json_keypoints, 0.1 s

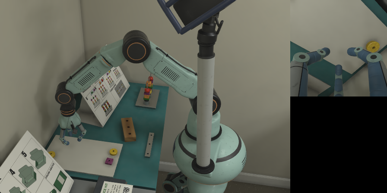R 486 259 74, -1 0 -100, 94 35 -1, 45, tips 0 -30 147, 26 15 147, -27 16 147. Base. Camera -152 996 978, 30 -76 -58, -92 -39 4
{"arm": {"points": [486.6, 259.5, 193.8, 455.4, 247.8, 74.0, 516.4, 270.5, 73.6], "thumb": [0.0, -30.4, 146.9], "index": [26.2, 15.3, 146.6], "middle": [-26.7, 15.6, 146.8]}, "base": [0.0, 0.0, 0.000]}

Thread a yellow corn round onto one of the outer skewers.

{"arm": {"points": [517.5, 299.0, 185.8, 487.8, 287.9, 65.6, 548.4, 311.1, 66.0], "thumb": [0.0, -30.1, 146.9], "index": [26.4, 15.3, 146.6], "middle": [-26.8, 15.6, 146.7]}, "base": [-0.2, -0.1, 0.000]}
